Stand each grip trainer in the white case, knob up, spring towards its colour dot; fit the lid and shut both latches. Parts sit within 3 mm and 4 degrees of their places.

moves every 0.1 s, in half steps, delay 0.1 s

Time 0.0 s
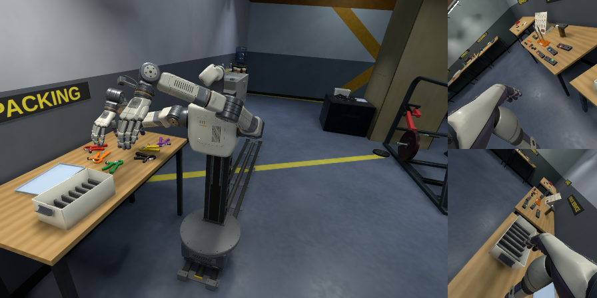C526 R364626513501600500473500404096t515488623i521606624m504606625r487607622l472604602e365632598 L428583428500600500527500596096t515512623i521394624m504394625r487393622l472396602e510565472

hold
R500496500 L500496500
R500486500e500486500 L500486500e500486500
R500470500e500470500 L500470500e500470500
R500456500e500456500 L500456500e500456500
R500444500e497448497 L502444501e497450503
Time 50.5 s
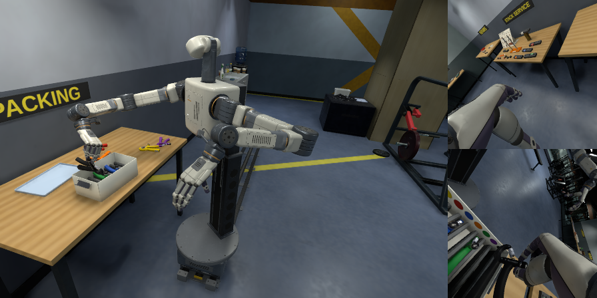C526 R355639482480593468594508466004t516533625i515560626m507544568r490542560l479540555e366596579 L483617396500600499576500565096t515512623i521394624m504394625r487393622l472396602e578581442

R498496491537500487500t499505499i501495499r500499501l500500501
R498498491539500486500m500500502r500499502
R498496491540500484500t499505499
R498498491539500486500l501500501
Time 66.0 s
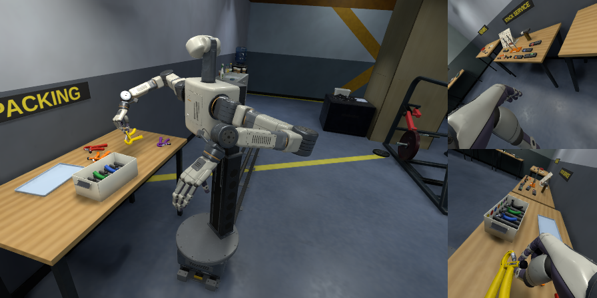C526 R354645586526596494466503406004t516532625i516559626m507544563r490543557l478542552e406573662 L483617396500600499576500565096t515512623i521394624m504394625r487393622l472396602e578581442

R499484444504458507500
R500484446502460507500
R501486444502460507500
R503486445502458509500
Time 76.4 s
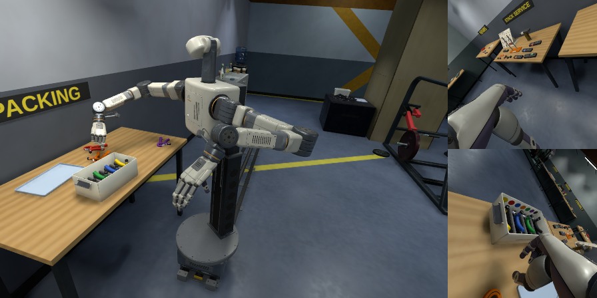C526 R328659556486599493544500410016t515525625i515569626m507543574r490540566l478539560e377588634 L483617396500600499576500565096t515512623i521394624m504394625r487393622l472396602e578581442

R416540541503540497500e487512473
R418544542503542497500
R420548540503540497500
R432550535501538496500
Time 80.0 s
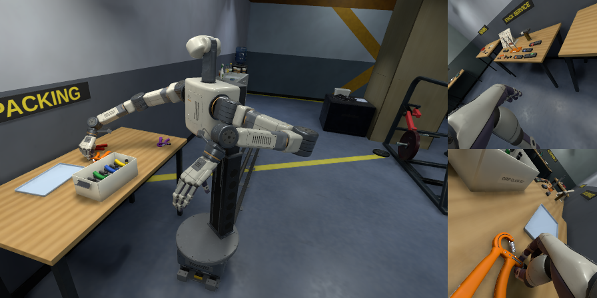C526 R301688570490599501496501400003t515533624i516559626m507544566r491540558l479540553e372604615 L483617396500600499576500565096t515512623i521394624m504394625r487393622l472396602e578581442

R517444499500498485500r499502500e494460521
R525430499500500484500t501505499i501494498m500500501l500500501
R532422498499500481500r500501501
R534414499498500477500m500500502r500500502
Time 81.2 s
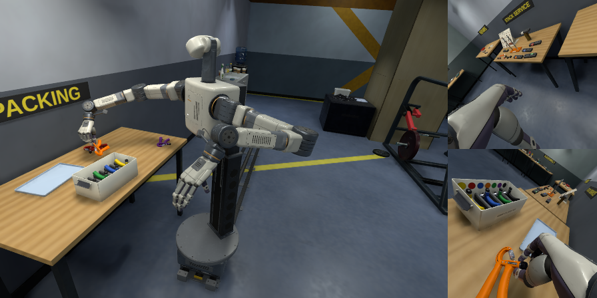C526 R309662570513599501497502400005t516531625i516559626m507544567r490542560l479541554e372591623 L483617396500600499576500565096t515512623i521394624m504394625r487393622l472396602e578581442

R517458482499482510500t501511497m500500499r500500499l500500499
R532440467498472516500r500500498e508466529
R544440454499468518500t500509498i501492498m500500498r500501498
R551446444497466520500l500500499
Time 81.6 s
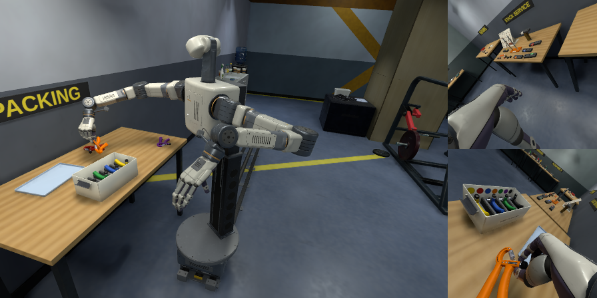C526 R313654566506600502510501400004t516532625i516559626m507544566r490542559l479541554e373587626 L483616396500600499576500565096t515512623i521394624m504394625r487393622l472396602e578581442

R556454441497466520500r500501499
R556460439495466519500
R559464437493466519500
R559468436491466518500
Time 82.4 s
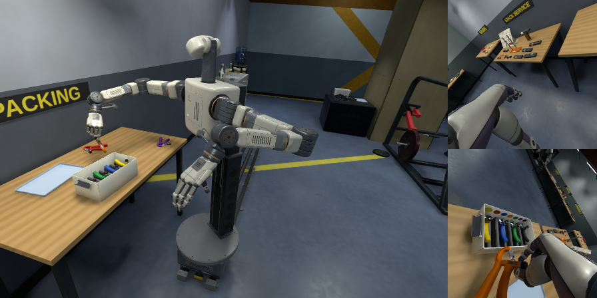C526 R334640541481597489553501415004t515532625i516559626m507544565r490543558l478541553e375582631 L483617396500600499576500565096t515512623i521394624m504394625r487393622l472396602e578581442

R562484434487464515500
R562486434486466515500
R560490434486466515500
R559492436484466512500e488506476
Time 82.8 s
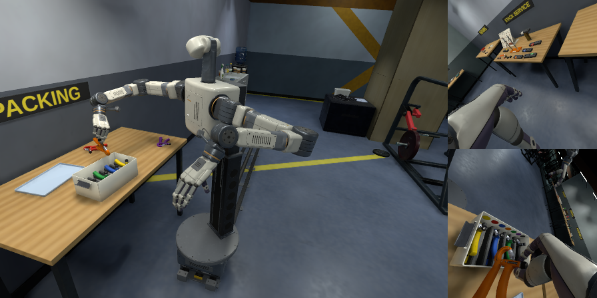C526 R346637528475593475571501429004t515532625i516559626m507544565r490543558l478541553e373583629 L483617396500600499576500565096t515512623i521394624m504394625r487393622l472396602e578581442

R559496436484466512500e486506469
R559500436482466512500e486512467
R557506437483466510500e487520465
R548512447483472508500e490520470
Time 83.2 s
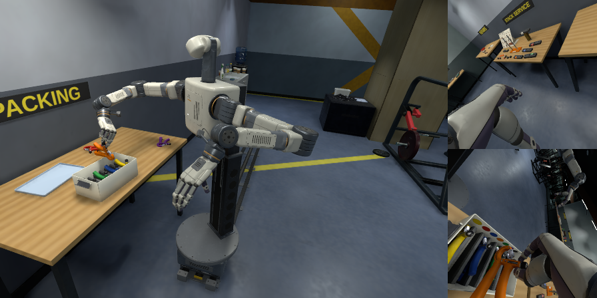C526 R359636514475587457587500450004t516532625i516559626m507544565r490543558l478541553e370586621 L483617396500600499576500565096t515512623i521394624m504394625r487393622l472396602e578581442

R534514460488478505500
R520510479493488504500
R508504492
hold
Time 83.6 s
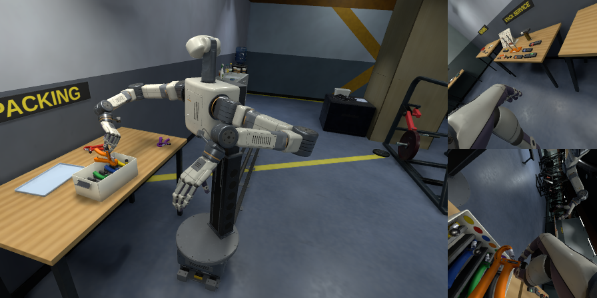C526 R364638508477584450591500459004t516532625i516559626m507544565r490543558l478541553e369588618 L483617396500600499576500565096t515512623i521394624m504394625r487393622l472396602e578581442

hold
hold
R504514501494496507500
R508532500490494512500
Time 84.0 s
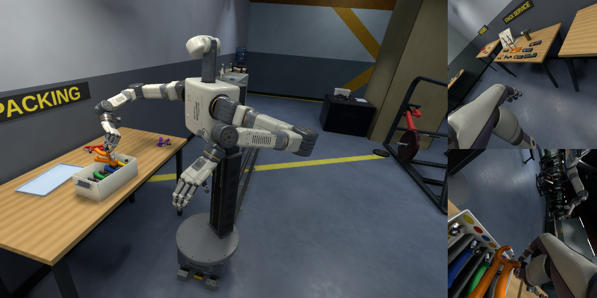C526 R364638508477583450591500459004t516532625i516559626m507544565r490543558l478541553e369588618 L483617396500600499576500565096t515512623i521394624m504394625r487393622l472396602e578581442

R508552502491496510500
R502558501496498505500
R499564502
R498562499
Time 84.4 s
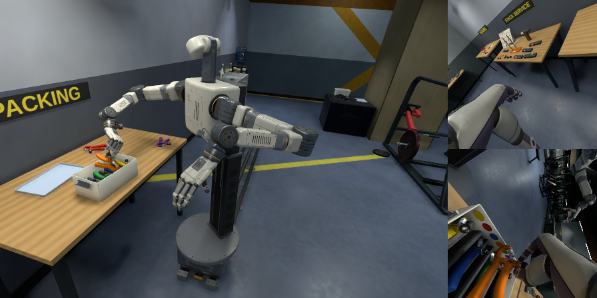C526 R365648508474579445592503461004t516532625i516559626m507544565r490543558l478541553e370592619 L483616397500600499576500565096t515512623i521394624m504394625r487393622l472396602e578581442

R500554500
R500548500e500514492
R502546501
R500546500
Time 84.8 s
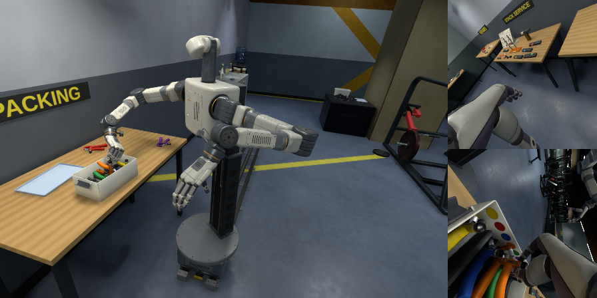C526 R365659508474580445592503462004t516532625i516559626m507544565r490543558l478541553e371597618 L483617396500600499576500565096t515512623i521394624m504394625r487393622l472396602e578581442

R500546500
R500540500
R502532501
R502520501
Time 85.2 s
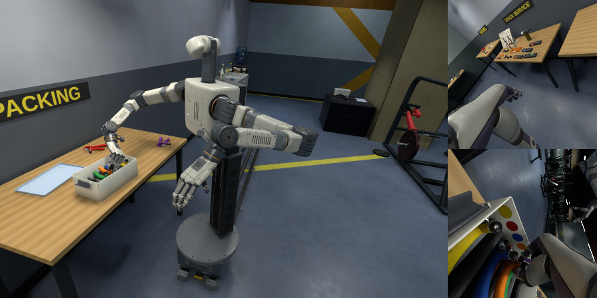C526 R365668508474580445592503461004t516532625i516559626m507544565r490543558l478541553e372601616 L483617396500600499576500565096t515512623i521394624m504394625r487393622l472396602e578581442

R499512502
hold
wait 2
R500500500t500505499i501496499
Rt501500500i500499500
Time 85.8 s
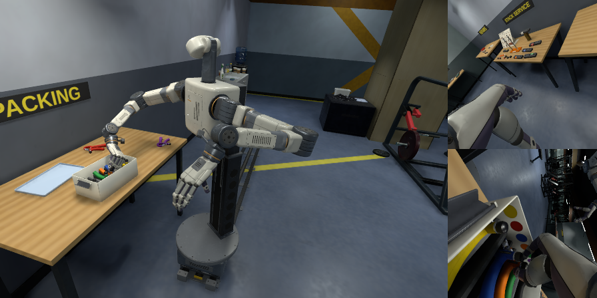C526 R365669508474579445592504461005t516532625i516560626m507544565r490543558l478541553e372602616 L483617396500600499576500565096t515512623i521394624m504394625r487393622l472396602e578581442

Rt500498500i500502500
Rt500496500i499504500
Rt499494499i499507499m500500502r500500502l500500502
Rt499497499i499505499r500500503l501498503
Rt499500499i500502499m500497504r500498506l501498503
Rm499498504l501499503
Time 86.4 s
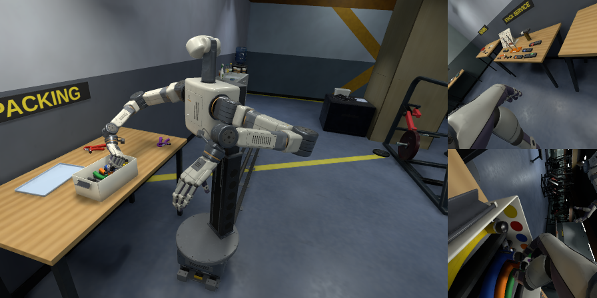C526 R365669508474580445592504461013t516527624i515565626m507544567r490542560l478540554e372602616 L483617396500600499576500565096t515512623i521394624m504394625r487393622l472396602e578581442

R500488500m499499504l500500502
R500464500r500500502l500500502
R493444496500506500500m500500502r500500502l500500502
R478434490500514500500i500499500m500500502e491464504
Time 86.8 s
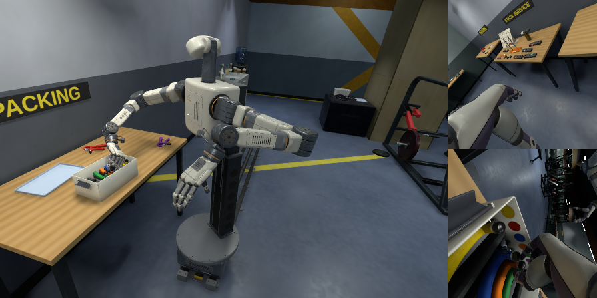C526 R365665508474579445592504461011t515528624i515566625m506542571r490541565l479539558e371600617 L483617396500600499576500565096t515512623i521394624m504394625r487393622l472396602e578581442

R460444487502524499500l500500501
R439460489503532497500m500501501
R426478498503540497500t500496500i500504500m500501501
R418488510503542497500m500501501
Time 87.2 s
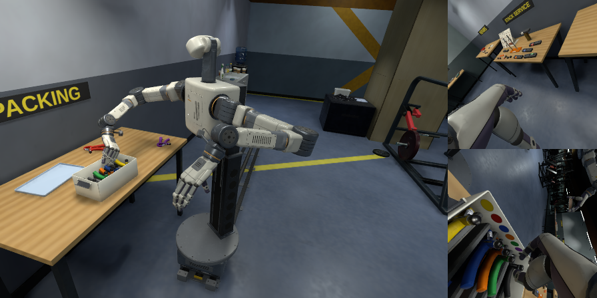C526 R358656506467580450586503449010t515528624i515565625m506542573r490541566l479539559e370595616 L483617396500600499576500565096t515512623i521394624m504394625r487393622l472396602e578581442

R421494522503542497500m500501501
R423498530503544497500
R426502535503544497500e502482515
R429504540503544497500e502480515
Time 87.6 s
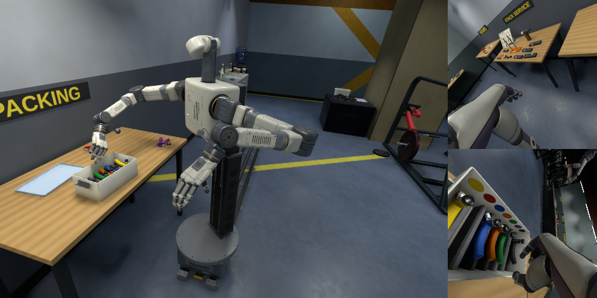C526 R340654511456583465565503424017t515524624i515569625m506543574r490541566l479539559e370592619 L483617396500600499576500565096t515512623i521394624m504394625r487393622l472396602e578581442

R432508543503542497500e502480515
R433508546501542496500
R434510550501542496500
R437510553501544496500
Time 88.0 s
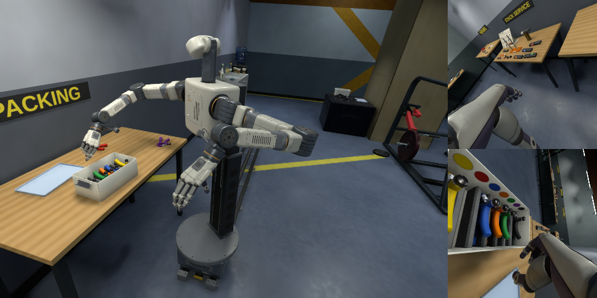C526 R326656520450584480541502409017t515524624i515569625m506544574r490541566l479539559e371589622 L483617396500600499576500565096t515512623i521394624m504394625r487393622l472396602e578581442

R439512556501544496500
R441514556501542496500
R442514559501542496500
R444516559501544496500
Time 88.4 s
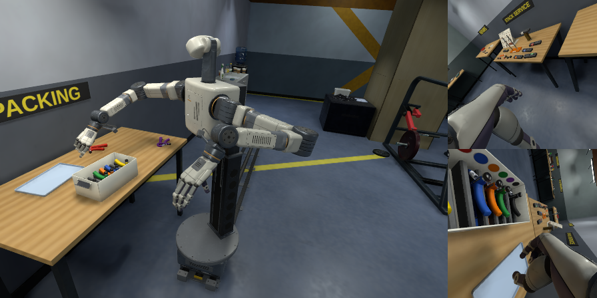C526 R316658529449586493517502402017t515524624i515569625m506544574r490541566l479539559e371588624 L483617396500600499576500565096t515512623i521394624m504394625r487393622l472396602e578581442

R446516560499544496500
R447516562499544496500
R449518565499544496500e504500507
R453518566499542496500
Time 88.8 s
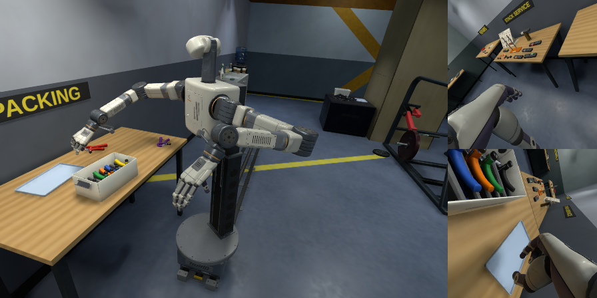C526 R305661542452587507488502401017t515524624i515569625m506544574r490541566l479539559e372589625 L483617396500600499576500565096t515512623i521394624m504394625r487393622l472396602e578581442

R454518568499542498500
R456518569499542498500
R458520569497544497500
R460520570497544497500
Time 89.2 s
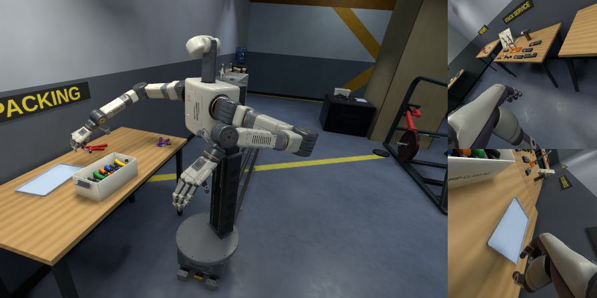C526 R295665557459589521457502410017t515524624i515569625m506544574r490541566l479539559e373590627 L483617396500600499576500565096t515512623i521394624m504394625r487393622l472396602e578581442

R465520573497544497500
R469520574499542498500
R472520577497542497500
R478522579497542497500
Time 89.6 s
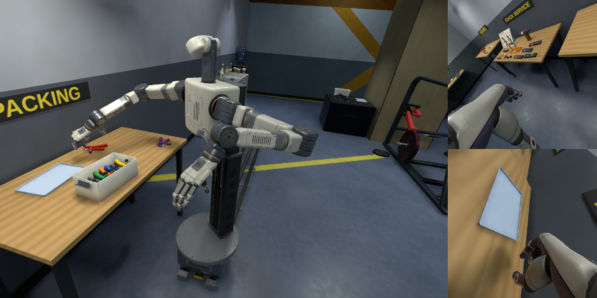C526 R289669570467590529436501423017t515524624i515569625m506544574r490541566l479539559e374592628 L483617396500600499576500565096t515512623i521394624m504394625r487393622l472396602e578581442

R486520581497542497500
R495522579497542497500e509500513
R500518575496540499500e505498512
R508516560498532499500
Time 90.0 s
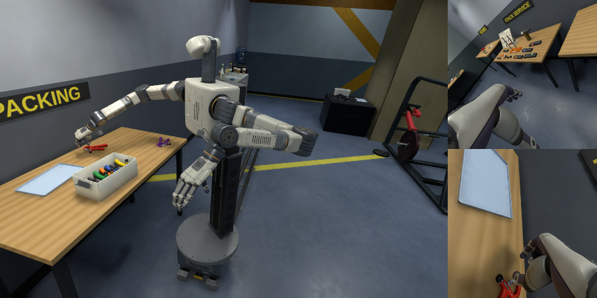C526 R286673585479592534417501445017t515524624i515569625m506544574r490541566l479539559e376593629 L483617396500600499576500565096t515512623i521394624m504394625r487393622l472396602e578581442

R510510540500522500500
hold
R501500504500504500500
hold
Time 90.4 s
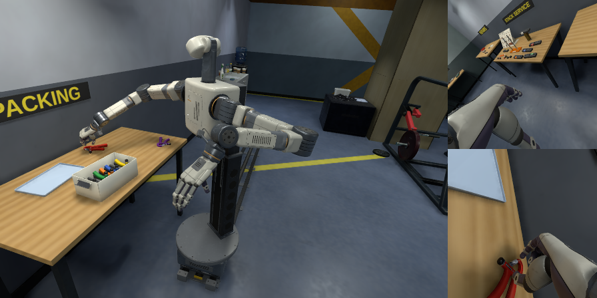C526 R288675594485592536409501459017t515524624i515569625m506544574r490541566l479539559e377593632 L483617396500600499576500565096t515512623i521394624m504394625r487393622l472396602e578581442

hold
R501522498t500502500i500498500
R501542498500498500500t501506499i501494499m500500498r500500498l500501499
R501560498t500501500i500498500m499500500r500499500l501500500
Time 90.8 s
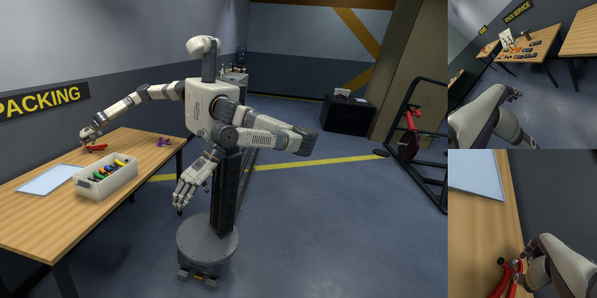C526 R288678594485592536409501459016t515525624i515568625m506544574r490541566l479539559e376595630 L483617396500600499576500565096t515512623i521394624m504394625r487393622l472396602e578581442

R499560498500498500500t500505500i500495499m500500499r500500499l501500499
R500548500t500499501i499500500m500500501r500500501l500500501
R500530500t500504499i500496499m500500499r500500499l500500499
R500514500t500498501i500503501m500500501r500500501l500500501
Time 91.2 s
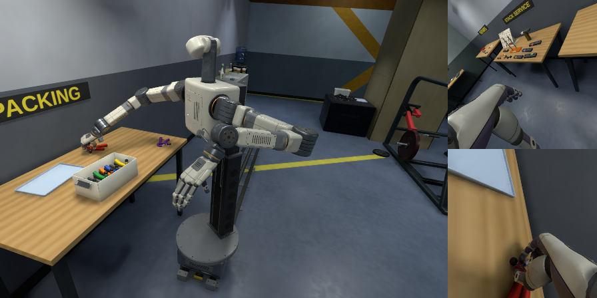C526 R288688594485592536409501458010t515529624i515565625m506543573r490540565l479539559e376600627 L483617396500600499576500565096t515512623i521394624m504394625r487393622l472396602e578581442

hold
Ri499504501
Rt500505500i500498501
Rt500506500
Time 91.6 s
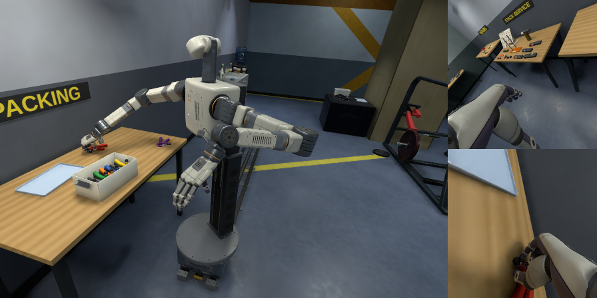C526 R288689594484592536409501458012t515527625i515565625m506543574r490540566l479539559e376600626 L483617396500600499576500565096t515512623i521394624m504394625r487393622l472396602e578581442

Rt500507499i500495500
Rt500506500i501493500
R501504502t500505500
Rt500501500i500496499
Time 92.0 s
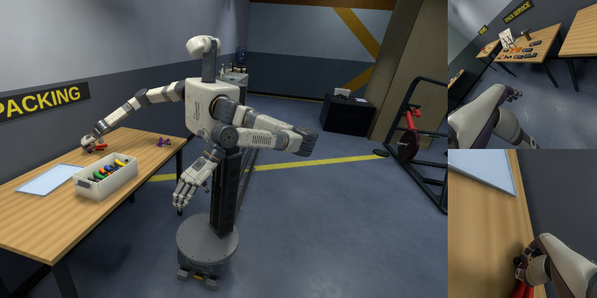C526 R288688594484592536409500458004t515533625i515563626m506543574r490540566l479539560e376600626 L483617396500600499576500565096t515512623i521394624m504394625r487393622l472396602e578581442

Rt500505498i501492497m500500499r500500499l500500499
Rt501508497i502489496m500500497r500500497l501500497
Rt501509497
Rt501510497i502489497m500500497r500500497l501501497
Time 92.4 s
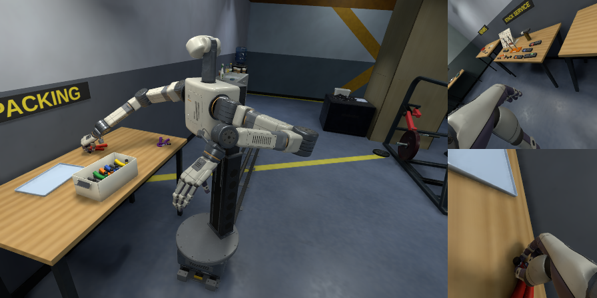C526 R288689594484592536409500458003t515534625i515561626m506544573r490540565l479539558e376600626 L483617396500600499576500565096t515512623i521394624m504394625r487393622l472396602e578581442

Rm500500497r500500497l501500497
Rm500500497
Rm500500497r500500497l500500498
hold
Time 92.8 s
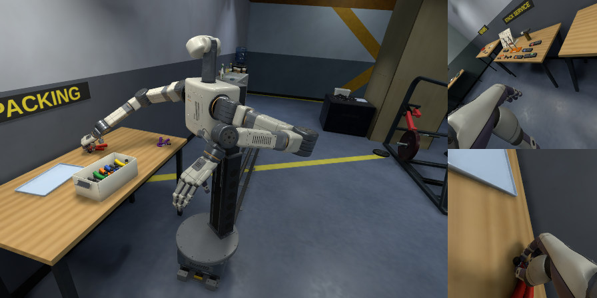C526 R288689594484592536409500458003t515534624i516561626m506544569r491540561l480539554e376600626 L483617396500600499576500565096t515512623i521394624m504394625r487393622l472396602e578581442

R500492506501500498500t501508498i502491498m500500497r499500497l500501498
R499470512i501491498m500500497r499501498
R492446521501500498500t501506498i501493498m500501498l500501499
R489432526t500505498i500495498m500501500r500502500l500501501
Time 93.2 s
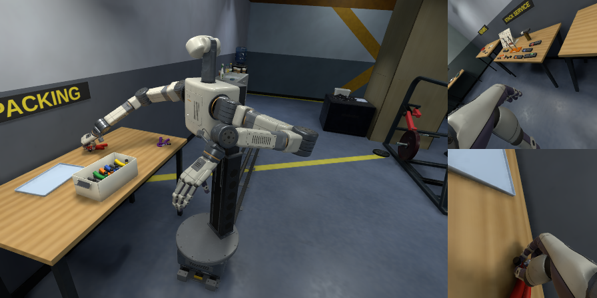C526 R287684596485592536409501458004t515533625i516560626m507544565r490541558l479540552e376597629 L483617396500600499576500565096t515512623i521394624m504394625r487393622l472396602e578581442

R485422531m500500502r500501501
R485414531t500506499r500500502l500500502
R484416519499496498500m500499502
R487422496499490498500
